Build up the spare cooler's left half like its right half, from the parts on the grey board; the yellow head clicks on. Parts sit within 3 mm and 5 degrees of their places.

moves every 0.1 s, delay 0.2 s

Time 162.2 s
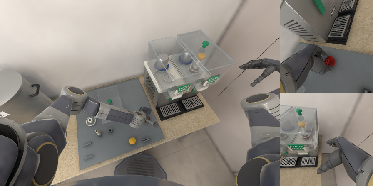C557 R636619349450587502504500600096t515488623i521606624m504606625r487607622l472604602e597591288 L512701325503600495457497410018t515476624i515430626m506457575r490460566l479461559e433605307 E506557

Lt499496500i500506500
Lt500496500i501506500
Li501507500
Lt500496500i501507500
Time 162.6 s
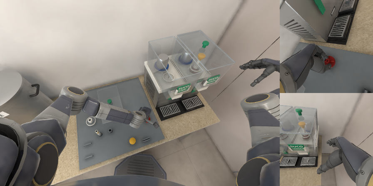C557 R636619349450587502504500600096t515488623i521606624m504606625r487607622l472604602e597591288 L512701325503600495457497410008t515471624i515437626m506457575r490460566l479461559e433605307 E506557

Lt501494498i501508497m500500499r500500499
Lt502480493i503519491m500500497r500500497l500500498
Lt504468486i506529484
Lt504466484i506531483m500500497r500500497l501500497
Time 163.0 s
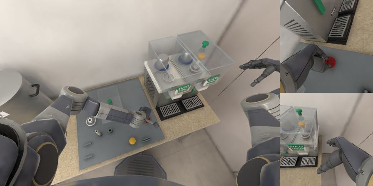C557 R636618349450587502504500600096t515488623i521606624m504606625r487607622l472604602e597591288 L512701325503600495457497410005t515470624i516442626m506457574r490460566l479461559e433605307 E506557

Lm500500497r500500497
Lt504467485i507531483m500500497r500500497l501499498
Li506532483m500500497r500500497l500500498
Lm500500497r500500497l500500498
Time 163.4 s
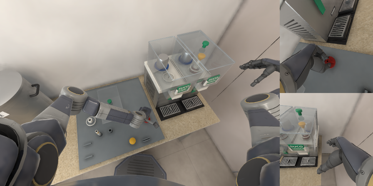C557 R636618349450587502504500600096t515488623i521606624m504606625r487607622l472604602e597591288 L512701325503600495457497410003t515467624i516442625m506456570r490460562l479461556e433605307 E506557

hold
L499495499m500500497r500499497l500499498
L499488499
L499477498500499500500m500500497l500499498
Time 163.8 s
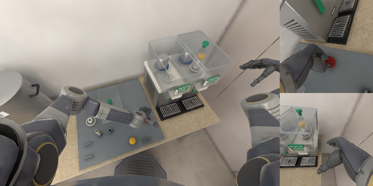C557 R636618349450587502504500600096t515488623i521606624m504606625r487607622l472604602e597591288 L512701325503600495457497410003t515467624i516442625m506456567r490460559l479460554e433605307 E506557

L499466497500498500500e493484510
L499455496500497500500m500499498r500499499l500499499e491479512
L499448494500496500500e491477512
L499444494500495500500e493477511
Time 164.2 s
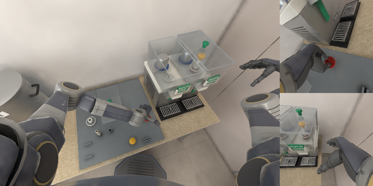C557 R636618349450587502504500600096t515488623i521606624m504606625r487607622l472604602e597591288 L512689324504600495459497409003t515467624i516442625m506456564r490459557l478459551e430600309 E506557

L500444494500495500500r500498499e495478510
L500444494500495501500e498478510
L501444495500495501500e501478510
L503444496500496500500e503478510
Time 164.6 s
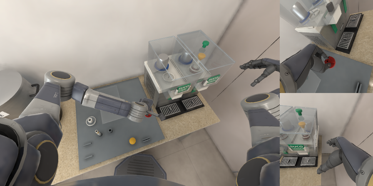C557 R636618349450587502504500600096t515488623i521606624m504606625r487607622l472604602e597591288 L512665322504600495466497406004t515467624i516442625m506455563r490458556l478458551e426591314 E506557

L503444497500496500500e505477510
L503444499499495500500e509477509
L505445501499495500500e511477509
L507445503500495500500e513476509
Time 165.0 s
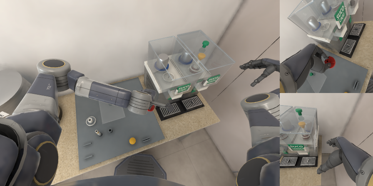C557 R636618349450587502504500600096t515488623i521606624m504606625r487607622l472604602e597591288 L513640321504600496472497404004t515467624i516442625m506455563r490457556l478458551e427581318 E506557

L508445505500496500500e515475508
L509446508500496500500e515474507
L511448512500495500500e517474506
L515451517500495500500e519474505
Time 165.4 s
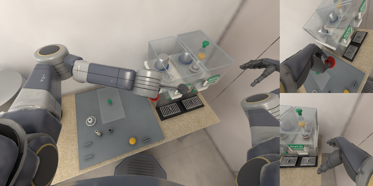C557 R636618349450587502504500600096t515488623i521606624m504606625r487607622l472604602e597591288 L517615323504600495479496402004t515467624i516442625m506455563r490457556l478458551e433570322 E506557

Re500499500 L518456523500495500500e521476503
L521464530500495500500e522481502
L523474536500495500500e522486501
L524487541501495500500e524491500
